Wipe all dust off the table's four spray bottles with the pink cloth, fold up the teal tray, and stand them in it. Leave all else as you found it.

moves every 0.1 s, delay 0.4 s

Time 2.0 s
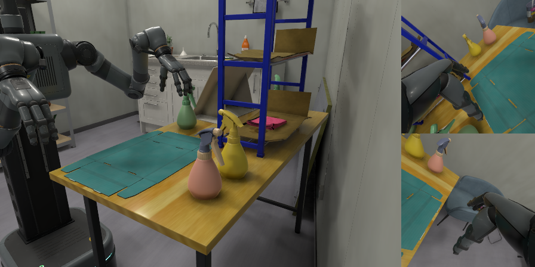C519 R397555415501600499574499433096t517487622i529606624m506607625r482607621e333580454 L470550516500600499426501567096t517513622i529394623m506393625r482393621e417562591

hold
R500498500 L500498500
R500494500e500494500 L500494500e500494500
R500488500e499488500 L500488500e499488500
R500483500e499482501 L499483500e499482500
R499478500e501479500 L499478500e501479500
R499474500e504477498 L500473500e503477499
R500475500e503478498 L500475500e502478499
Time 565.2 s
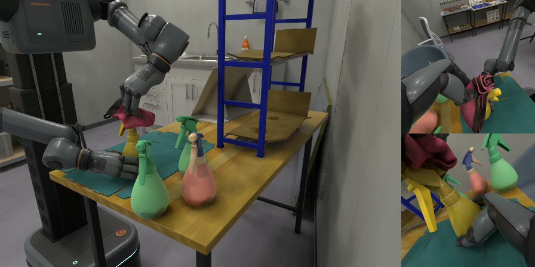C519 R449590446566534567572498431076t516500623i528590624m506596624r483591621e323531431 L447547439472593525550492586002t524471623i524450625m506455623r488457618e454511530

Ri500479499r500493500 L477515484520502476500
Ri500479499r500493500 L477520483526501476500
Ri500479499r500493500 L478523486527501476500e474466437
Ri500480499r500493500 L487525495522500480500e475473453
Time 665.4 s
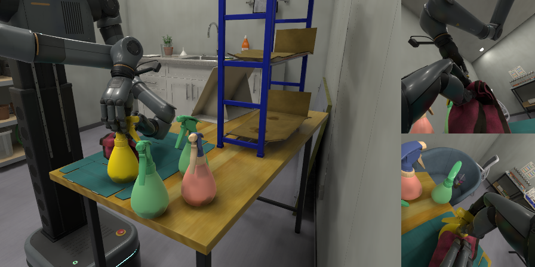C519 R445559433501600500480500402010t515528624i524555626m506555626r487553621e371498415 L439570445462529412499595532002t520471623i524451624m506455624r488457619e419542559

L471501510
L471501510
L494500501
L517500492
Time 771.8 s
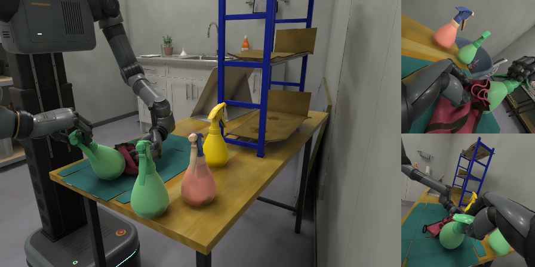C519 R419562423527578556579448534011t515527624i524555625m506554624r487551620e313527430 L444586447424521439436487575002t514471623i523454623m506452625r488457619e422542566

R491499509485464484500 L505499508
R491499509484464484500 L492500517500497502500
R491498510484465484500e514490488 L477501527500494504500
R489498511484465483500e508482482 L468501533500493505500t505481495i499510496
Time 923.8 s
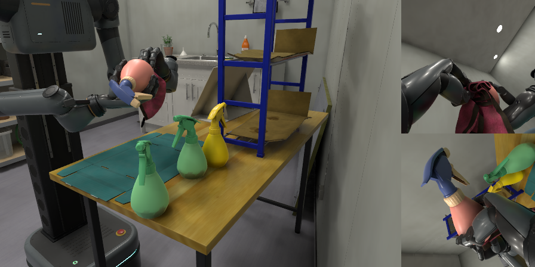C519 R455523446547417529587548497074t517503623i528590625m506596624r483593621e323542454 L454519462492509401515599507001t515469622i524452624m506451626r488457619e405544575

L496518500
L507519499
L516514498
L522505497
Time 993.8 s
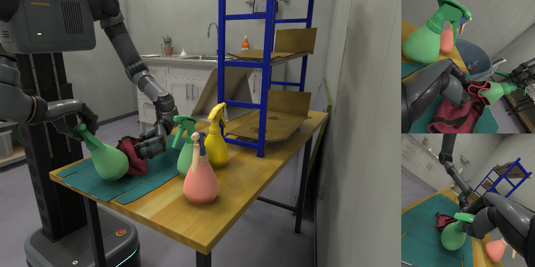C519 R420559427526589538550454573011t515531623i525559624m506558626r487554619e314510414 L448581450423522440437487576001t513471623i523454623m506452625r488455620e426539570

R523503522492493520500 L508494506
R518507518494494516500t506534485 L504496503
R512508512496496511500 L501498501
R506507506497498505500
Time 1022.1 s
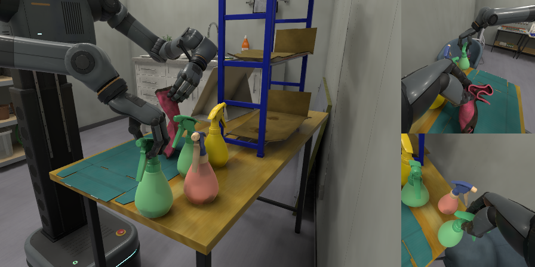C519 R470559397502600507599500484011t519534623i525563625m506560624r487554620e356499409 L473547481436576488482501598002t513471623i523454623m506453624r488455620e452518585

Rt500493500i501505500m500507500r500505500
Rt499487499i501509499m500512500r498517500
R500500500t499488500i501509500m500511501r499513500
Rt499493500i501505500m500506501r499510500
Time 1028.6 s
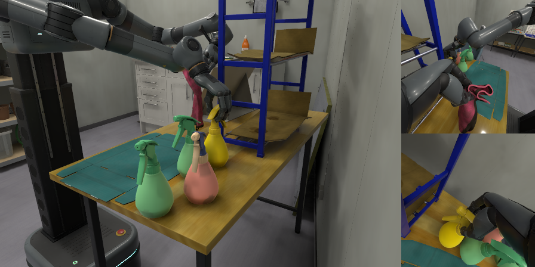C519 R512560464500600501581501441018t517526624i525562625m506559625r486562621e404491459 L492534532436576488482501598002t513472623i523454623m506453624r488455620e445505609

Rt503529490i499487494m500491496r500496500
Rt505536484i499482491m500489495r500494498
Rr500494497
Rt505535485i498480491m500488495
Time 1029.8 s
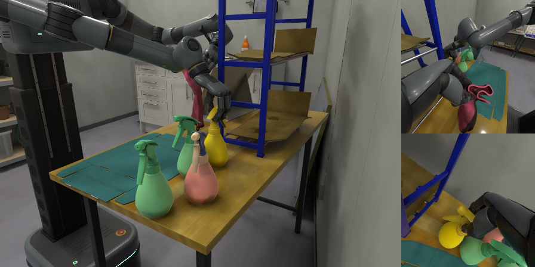C519 R512560464500600501581501441011t517530623i524558624m506558625r487553621e404492459 L492534532436576488482501598002t513472623i523454623m506453624r488455620e445505609

hold
hold
hold
hold
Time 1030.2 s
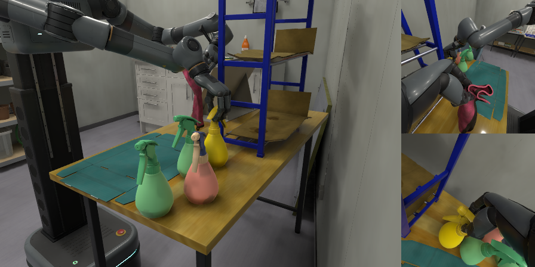C519 R512560464500600501581501441011t517530623i524558624m506558625r487553621e404492459 L492534532436576488482501598002t513472623i523454623m506453624r488455620e445505609

hold
hold
hold
hold
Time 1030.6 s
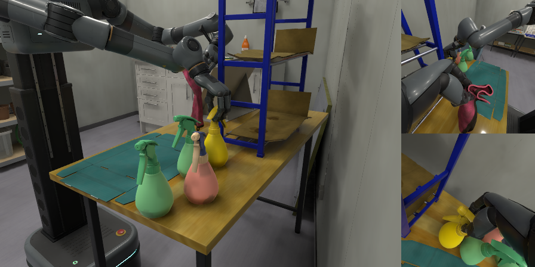C519 R512560464500600501581501441011t517530623i524558624m506558625r487553621e404492459 L492534532436576488482501598002t513472623i523454623m506453624r488455620e445505609

hold
hold
hold
hold
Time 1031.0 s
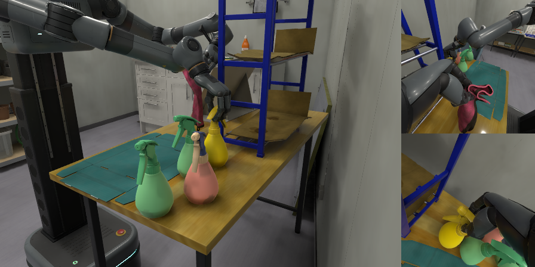C519 R512560464500600501581501441011t517530623i524558624m506558625r487553621e404492459 L492534532436576488482501598002t513472623i523454623m506453624r488455620e445505609

hold
hold
hold
hold
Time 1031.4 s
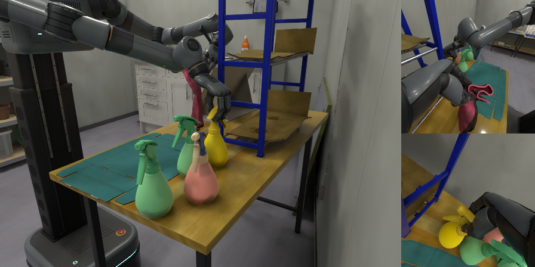C519 R512560464500600501581501441011t517530623i524558624m506558625r487553621e404492459 L492534532436576488482501598002t513472623i523454623m506453624r488455620e445505609

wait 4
R500488500e502490493 L496502496501501498500
R500476500e502482485 L492505492501503497500
R500462498e501479481 L490506490502505496500
R499453499e500478481 L489506488502505496500
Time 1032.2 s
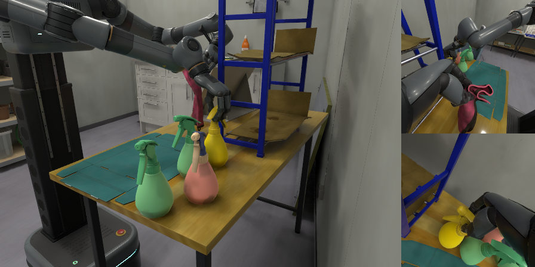C519 R512560464500600501581501441011t517530623i524558624m506558625r487553621e404492459 L492534532436576488482501598002t513472623i523454623m506453624r488455620e445505609

R497451499502498501500e499477479 L486509485502507495500
R492459500505496502500e497480476 L482511483502508494500
R482475500512491505500 L481512482502509493500
R471493500519485509500 L481513481502509493500
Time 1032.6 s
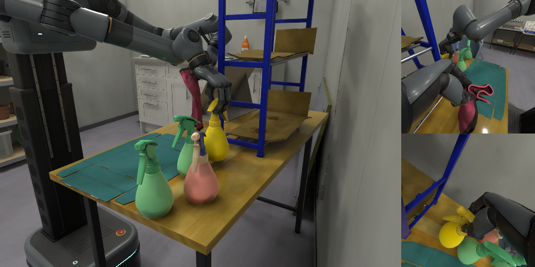C519 R512548464500600501581501441011t517530623i524558624m506557625r487553621e404483452 L489537529439579493487499599002t513472623i523454623m506453624r488455620e445505608

R462510500524480512500t505534485r500498499 L481512480503509493500
R460521502526476513500 L482512480503508493500
R464528506522474513500 L483512481502508494500
R469530508517473511500 L484511482502507495500
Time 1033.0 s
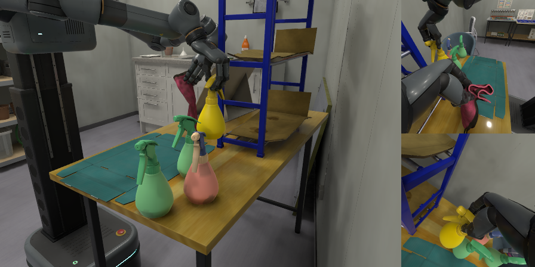C519 R506535465494599513586511450011t517530623i524558624m506557625r487553621e399479438 L482542522446584502499497600002t514472623i523454623m506453624r488455620e446507606

R466524505512472505500 L485510482501506495500
R459517499509472498500 L487509481501504496500
R456507491510472492500e469515472 L489506479
R457500485513473488500e465514472 L491503478500499500500
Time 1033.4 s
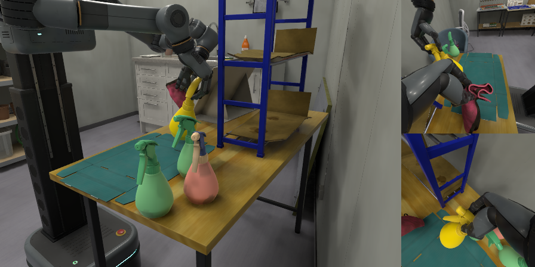C519 R489544467468588536592538491011t517530623i524558624m506558625r487553620e393487432 L475548513455589512511492599002t514472623i523454623m506453624r488455620e448509602

R459497480515474486500e462515475 L495502477499496503500
R460496478513476485500e462514478 L499500477498494505500
R462496478506479483500 L502498477497491506500
R461496478497481480500 L504496477496489507500
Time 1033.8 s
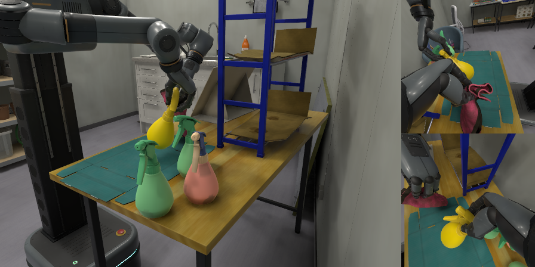C519 R475550466458585532590534529011t517530623i524558624m506558625r487553620e385492424 L471551506459590515515490598002t514472623i523454623m506453624r488455620e450511598

R461496480488483478500 L504495477496488509500
R462498482482486476500 L505493477496488509500
R471506487483489480500 L505494479497489508500
R482514493489493488500 L504496484497491506500
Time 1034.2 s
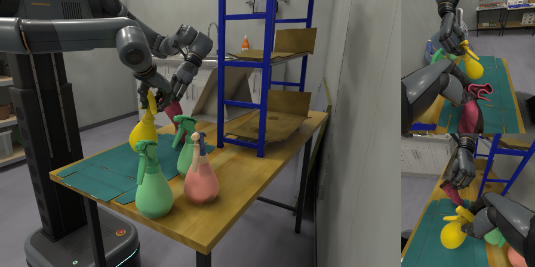C519 R458549457467589531578507563011t517530623i524558624m506557625r487553620e368498414 L470551496452588509507494600002t514472623i523454623m506453624r488455620e451515592

R492519498494497495500 L504498487497492505500
R498518500 L505498489498493505500
R500513500 L503498493
R500508500 L500499498
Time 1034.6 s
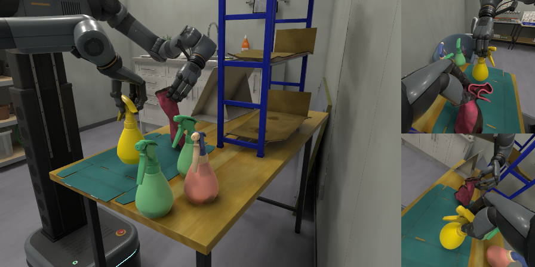C519 R443550447497600503562499578011t517530623i524558625m506557625r487553621e344497405 L471548484440580494489499599002t514472623i523454623m506453624r488455620e451518586

R499505501
R499503501
hold
hold
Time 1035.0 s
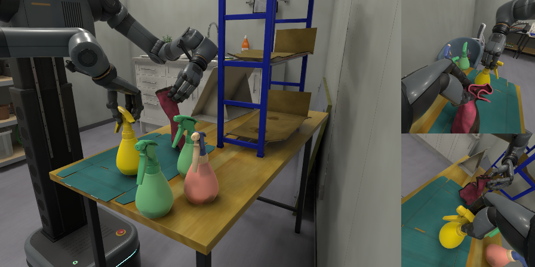C519 R442557447500600500561500579011t517530623i524558624m506558625r487553621e343499406 L473547480436576488482500598002t514472623i523454623m506453624r488455620e451519584

R500499500
R500499500
hold
R500500500t502520494i499488496m500493497r500499500
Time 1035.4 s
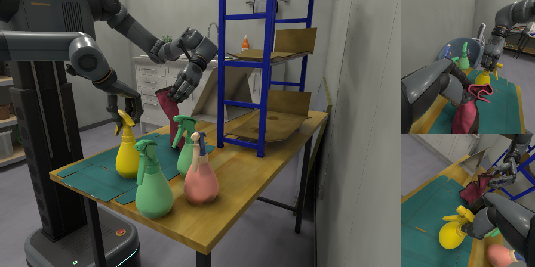C519 R442559447500600500561500579011t517530623i524558624m506557625r487553621e343500407 L473547481437576488482501598002t514472623i523454623m506453624r488455620e451519584

Rt500502500i500499500m500499500r500499500
Rt500499500i500501500m500501500r500501500
Rt500499500i500502500m500502500r500502499
Rt500499499i500502499m500502499r500503499
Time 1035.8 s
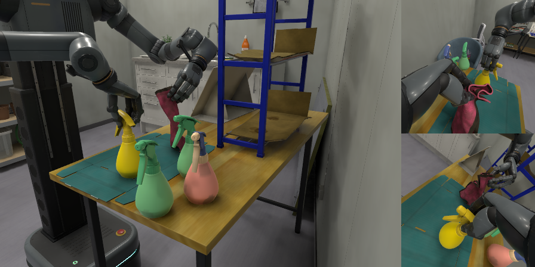C519 R442559447500600500561500579011t517530623i524558624m506557625r487553621e343500407 L473547480437576488482501598002t514472623i523454623m506453624r488455620e451519584

Rt500498500i500502500m500503500r500503500
Rt500493500i501509500m500510500r499508500
Rt500490500i501513500m500514500r498521500
Rt500493500i501512500r498518500
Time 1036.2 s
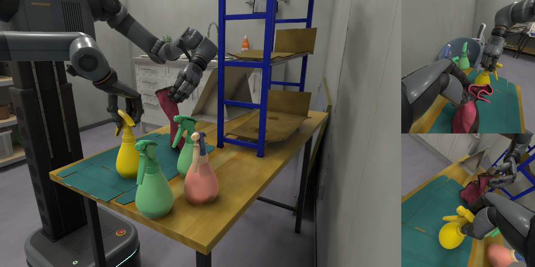C519 R442559447500600500561500579016t517528624i525560625m506560625r487555621e343500407 L473547481437576488482501598002t514472623i523454623m506453624r488455620e451519584

Rr499511500
Ri500502500r500502500
Rr500499500
R500497501
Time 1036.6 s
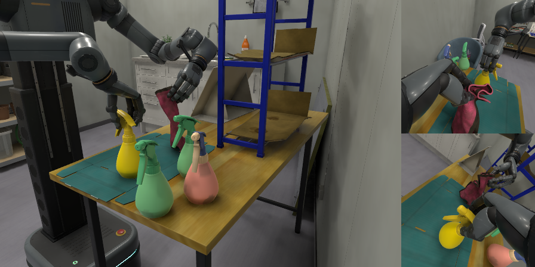C519 R442559447500600500561500579034t517520623i526571625m506571625r485570621e343500407 L473547481437576488482501598002t514472623i523454623m506453624r488455620e451519584

R500493501
R500487500
R500480500e500489495
R500474500
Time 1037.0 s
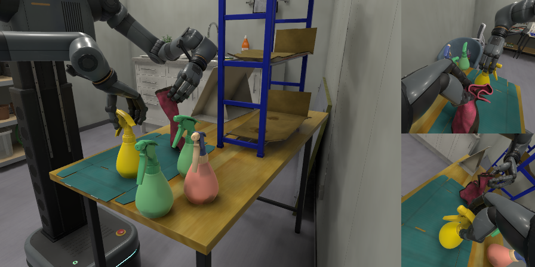C519 R442559447500600500561500579040t517518623i526575625m506575625r485575621e343500407 L473547480437576488482501598002t514472623i523454623m506453624r488455620e451519584

R500471499
R500475500
R500487499
hold
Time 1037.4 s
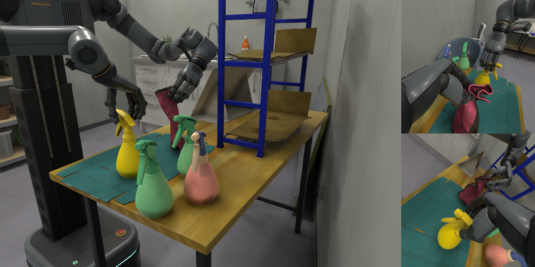C519 R442554447500600500561500579040t517518623i526575625m506575625r485575621e343498405 L473547480437576488482501598002t514472623i523454623m506453624r488455620e451520584

R500500500
hold
hold
hold
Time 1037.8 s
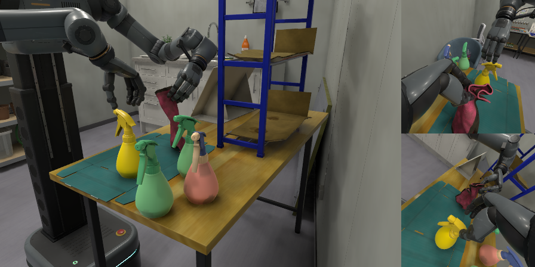C519 R442544447500600500561500579040t517518623i526575625m506575625r485575621e343494404 L473547481437576488482501598002t514472623i523454623m506453624r488455620e451520584

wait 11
R500491500501500500500t500496500i500505500m500505500r500504500 L498500497499496503500
R500482499503502500500t500490500i501510500m500510500r499510500 L496501494499493505500
R497476496511511502500t500485500i501515500m500515500r499515500 L495501493498492506500
R494474492520520504500t500483500i502517500m500517500r498517500 L494502493498492506500
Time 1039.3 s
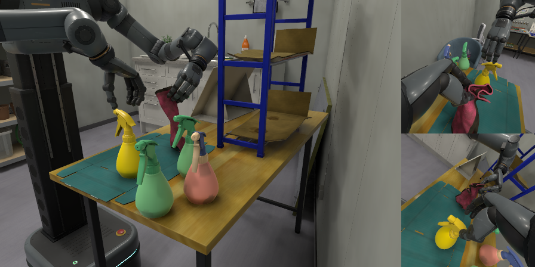C519 R442544447500600500561500579040t517518623i526575625m506575625r485575621e343494404 L473547481437576488482501598002t514472623i523454623m506453624r488455620e451520584

R493479489525524503500t500484500i502517500m500517500r498517500 L493502490497490508500
R493486487526525502500t500483498i501513499m500517500r499514500 L491503487497487511500
R494495485527527500500i501507499e463504504 L490504486496485512500
R494503482527528498500i501505499r499506500 L490505487496485512500
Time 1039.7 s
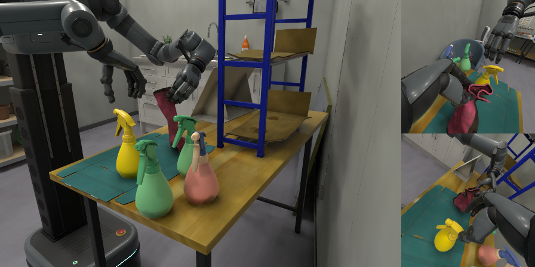C519 R442538447499600508566495575058t517510624i527584625m506584625r484584621e341492403 L471547478433572481474501597002t513471623i523454623m506453624r488455620e449521585

R494512480527529496500 L490506489495487512500
R494520480527529495500 L490507490494488513500
R493529483525527497500 L491508491494488514500
R493536487521523499500 L492508491494489514500
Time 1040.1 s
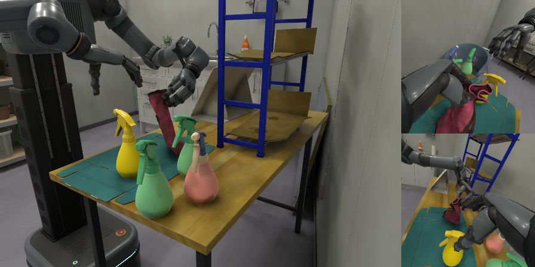C519 R439531442509587548590473533096t517489622i529603624m506606625r482604621e322494405 L467548472428558463454500589002t513471623i523454623m506452624r488455620e441527586

R494543493518520502500 L493510493493490514500
R493550496518518504500e491524518 L493512495492491515500
R493553498517516505500 L492512496492492515500
R493554498517515505500 L492512496492493514500
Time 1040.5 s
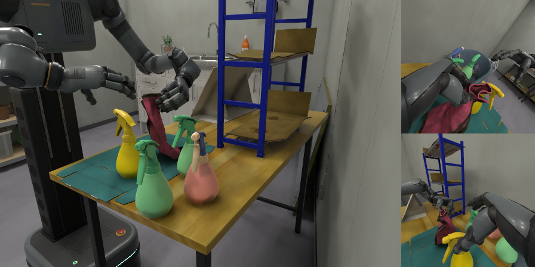C519 R438539434537563568592465483096t516487622i529606624m506607625r482607621e309503412 L463551467426540446440496580002t513471623i523454624m506452625r488455620e432533586

R492555498517516506500 L493511497493494512500
R492553498516515506500 L495508498494496509500
R494543499513512505500 L496507499495496507500
R496531500509509503500 L497506499496497507500
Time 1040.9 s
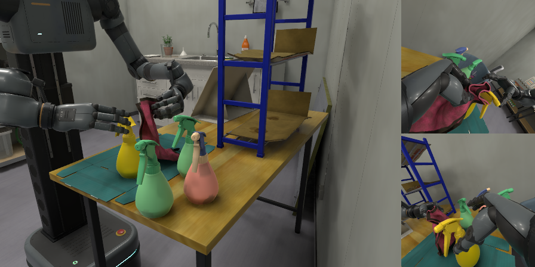C519 R436557433550549571586477455096t516487622i529606624m506607625r482607621e307512418 L461554464427520435432491573002t513471623i523454624m506452625r488455620e424537585

R498516500504505502500 L498504499498498505500
R499506500501502501500
hold
hold
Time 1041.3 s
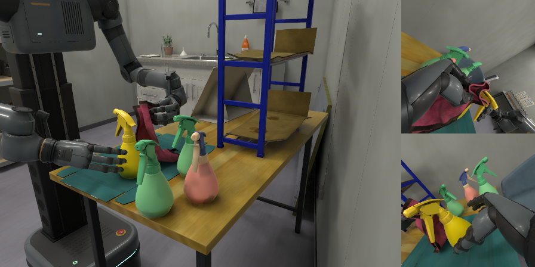C519 R433580432563535570575498434096t516487622i529606624m506607625r482607621e307526432 L458558463431501428428487569002t513471623i523453624m506452625r488455620e416541581

hold
hold
hold
hold
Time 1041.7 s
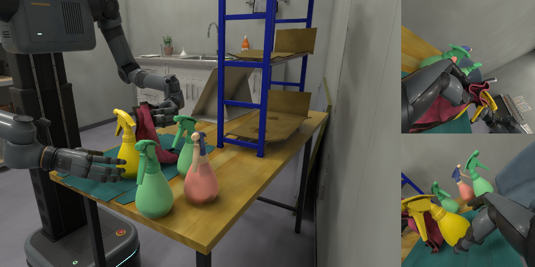C519 R433583431565534568572500431096t516487622i529606624m506607625r482607621e307527433 L458558463432498427428486568002t513471623i523453624m506452625r488455620e415541581

hold
hold
hold
hold
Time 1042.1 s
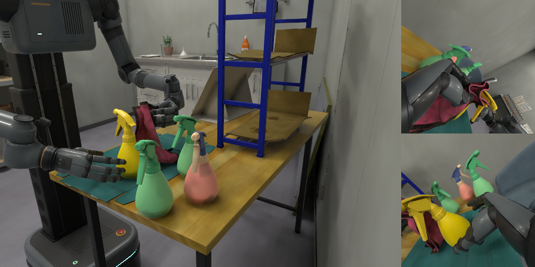C519 R433583431565534568573500431096t516487622i529606624m506607625r482607621e307527433 L458558463432498427428486568002t513471623i523453624m506452625r488455620e415541581

hold
hold
hold
hold
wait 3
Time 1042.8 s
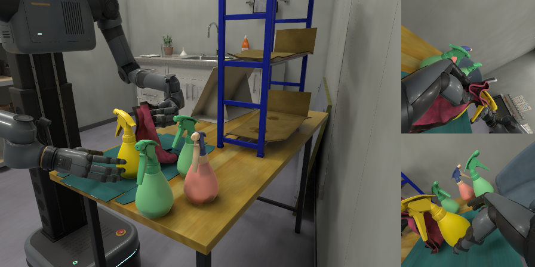C519 R433583431565534568573500431096t516487622i529606624m506607625r482607621e307527433 L458558463432498427428486568002t513471623i523453624m506452625r488455620e415541581

hold
hold
hold
hold
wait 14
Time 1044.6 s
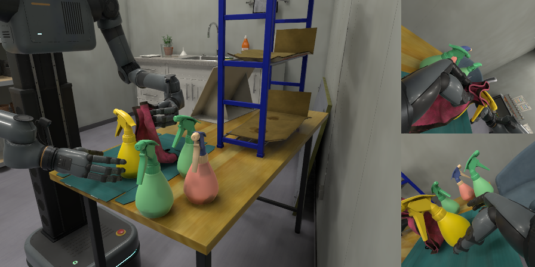C519 R433583431565534568573500431096t516487622i529606624m506607625r482607621e307527433 L458558463432498427428486568002t513471623i523453624m506452625r488455620e415541581

hold
hold
R504503504
R509507508
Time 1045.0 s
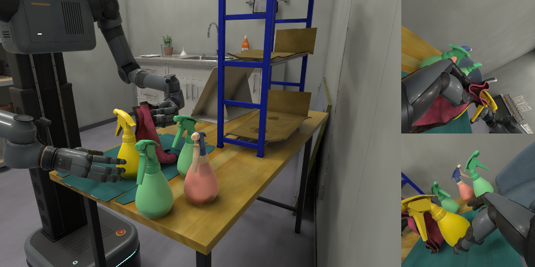C519 R433583431565534568573500431096t516487622i529606624m506607625r482607621e307527433 L458558463432498427428486568002t513471623i523453624m506452625r488455620e415541581

R514510513
R517512516e516508503
R518511517e517507502
R517509517
R517506517
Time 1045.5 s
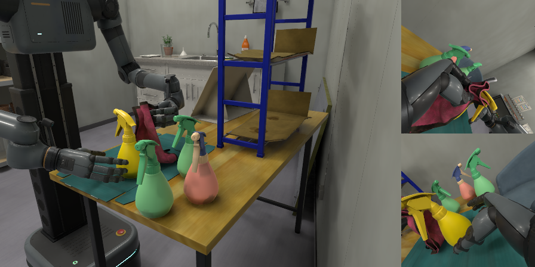C519 R436584434565534568573500431096t516487622i529606624m506607625r482607621e310529434 L458558463432498427428486568002t513471623i523453624m506452625r488455620e415541581

R515504516
R512503513
R508503508
R504501504
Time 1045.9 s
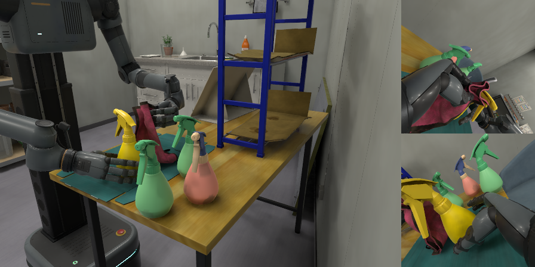C519 R443589441565534568573500431096t516487622i529606624m506607625r482607621e317532435 L458558463432498427428486568002t513471623i523453624m506452625r488455620e415541581

hold
hold
Rt501500500
Rt500508502i500495501m500495500r500494500
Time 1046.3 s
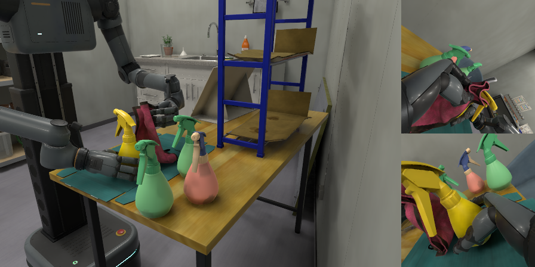C519 R448590446565534568573500431096t516487622i529606624m506607625r482607621e320533436 L458558463432498427428486568002t513471623i523453624m506452625r488455620e415541581

Rt500507502i499490501m500489500r501489500
Ri499488501m500489500r501489500
R501500500i499488500m500489500r501489500
R501500500i499489500m500488500r501489500
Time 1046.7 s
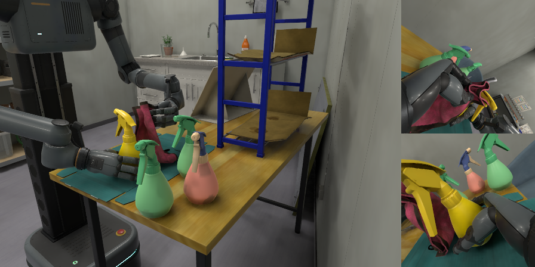C519 R448590446565534568573500431096t517487622i529606624m506607625r482607621e320533436 L458558463432498427428486568002t513471623i523453624m506452625r488455620e415541581

Rt500503501i500501500m500501500r500495500
Rt500519503i500498501m500499500r500499500
Rt501535503i499491501m500495500r500498500
Rt501544500i499481500m500488500r500495500
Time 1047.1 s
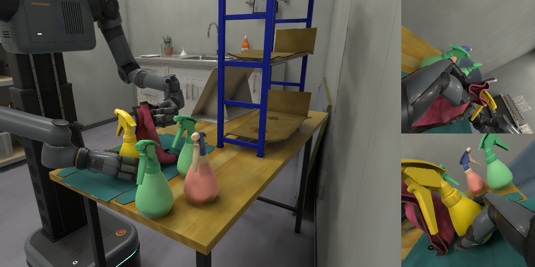C519 R448590446565534568573500431085t517492623i528591625m506595625r483593621e320533436 L458558463432498427428486568002t513471623i523453624m506452625r488455620e415541581

Rt501538499i499479499m500487499
Rm500486499r500493500
Rt500533499r500492500
Rm500486499
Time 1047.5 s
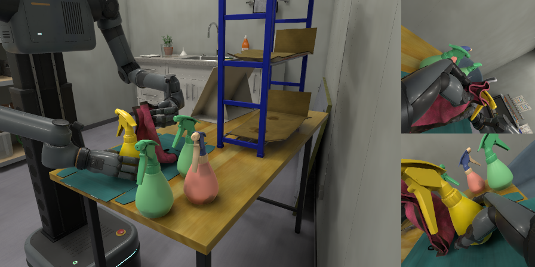C519 R448590446565534568573500431079t518498624i528591625m506596625r483593621e320533436 L458558463432498427428486568002t513471623i523453624m506452625r488455620e415541581

hold
hold
hold
L496500491500503500500
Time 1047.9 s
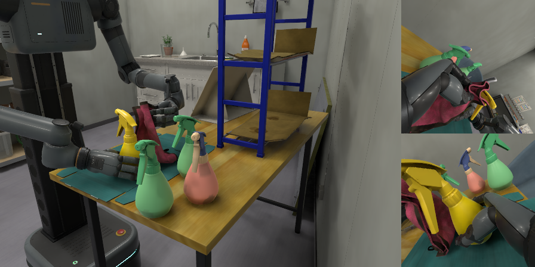C519 R448590446565534568573500431075t518501624i527590625m506596625r483593621e320533436 L458558463432498427428486568002t513471623i523453624m506452625r488455620e415541581

L491499482500506500500
L485499479500505500500t505482495i499510496
L482499481t505484495i499509496
L482499484e498501496
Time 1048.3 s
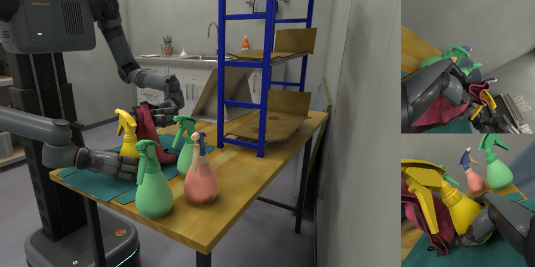C519 R448590446565534568573500431075t518501624i527590625m506595625r483592621e320533436 L458558462431498427428486568002t513471623i523453624m506452625r488455620e416541580

Rt501537498i498479499m500485499r500494500 L486499487t505484496e499501497
Rt501538497 L490500490e499501497
L493500493
L495500495
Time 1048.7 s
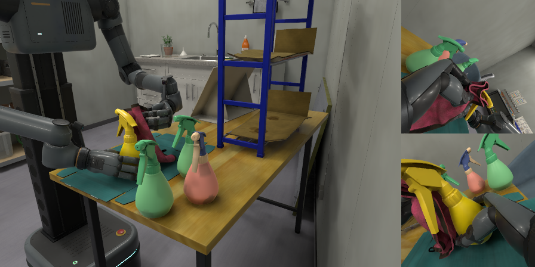C519 R448590446565534568573500431075t518501624i527590625m506595625r483592621e321533436 L451558454427498432432486572002t513471623i523453624m506452625r488455620e417542576

Lt505482495
L499500499t506479493i499512494m500507496
Lt506475492i499514494m500508496r500501500
Lt507472490i499516492m500509495r500501499
